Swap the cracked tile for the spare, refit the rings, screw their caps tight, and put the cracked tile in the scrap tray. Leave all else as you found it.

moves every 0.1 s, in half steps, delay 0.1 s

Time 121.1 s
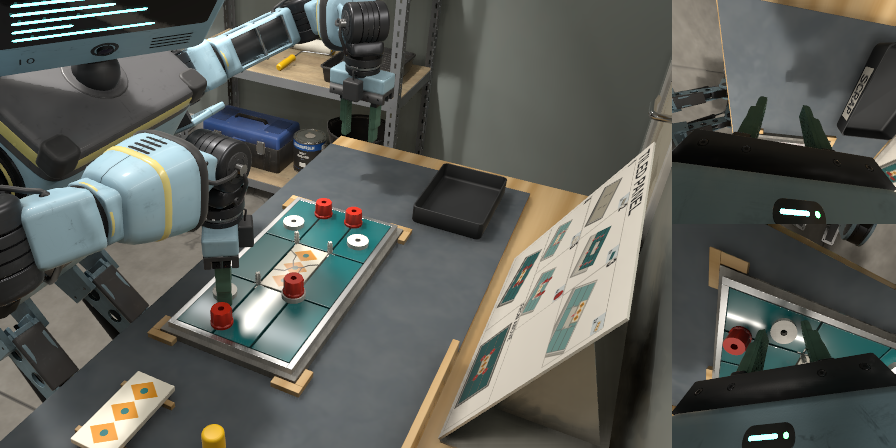C534 R464657436499600500485500599046e417596374 L514642534500600501587500450047e486605603

R515442501500538500496e495462515
R525464501500562500500e503470518
R535488499500584500500e512478522
R539500500500596500500e515480524
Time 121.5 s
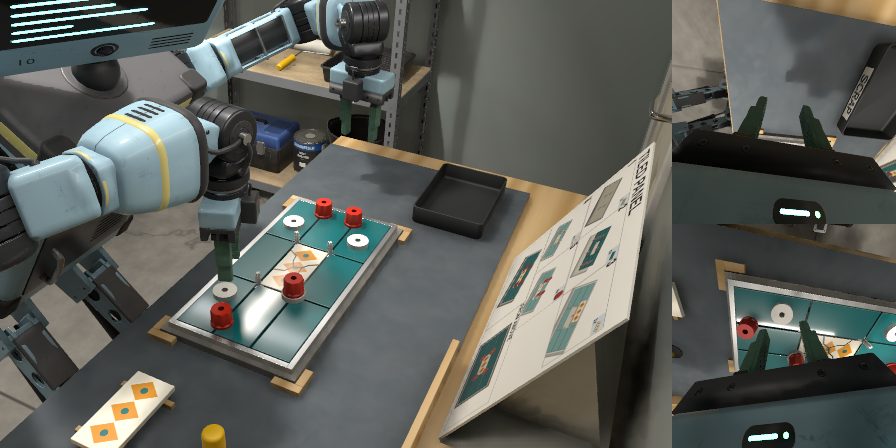C534 R468648436500600500520500598042e418589378 L514642534500600501587500450047e486604603

R539502500500596500500e515482524
R539502500500596500500e515484524
R539502500500596500500e515484526
R539502500500596500500e516484527
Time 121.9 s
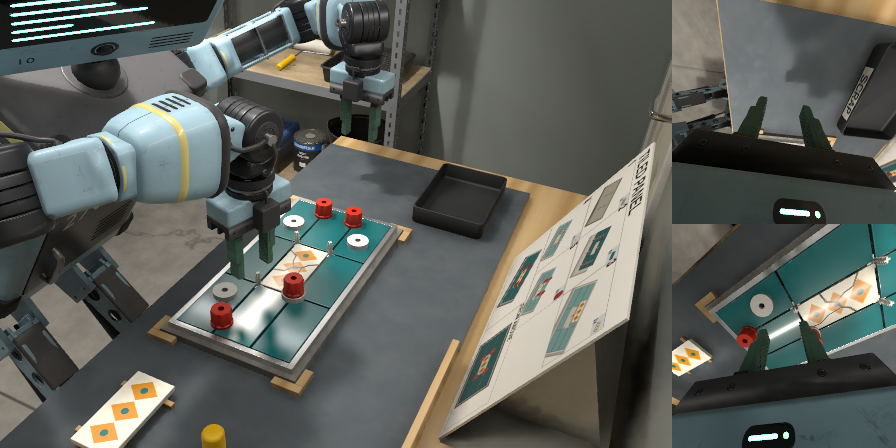C534 R476648436499600500580501560042e421585383 L514642534500600501587500450047e486605603

R539500500500596500500e518496521
R537502501500596500500e522508516
R537502501500596500500e520504518 L500500500
R533502500500584500500e514494522
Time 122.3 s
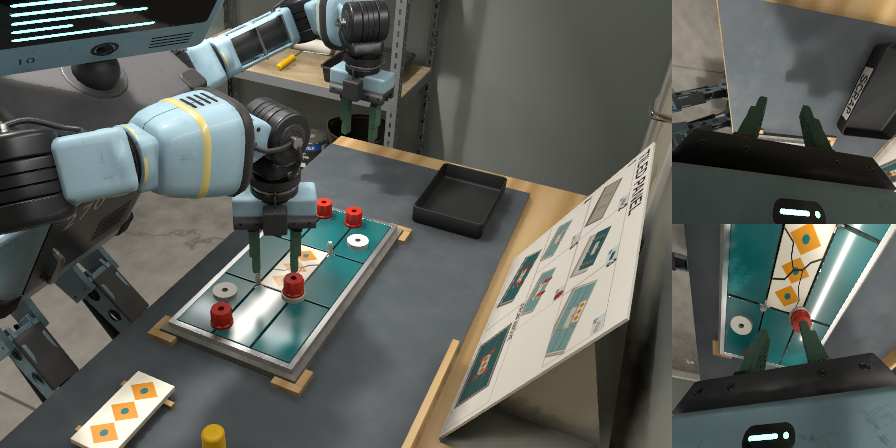C534 R484648436499600500600501492042e426585388 L514642534500600501587500450047e486605603

R527500501500566498500e510488520
R515500501500538498500
hold
hold
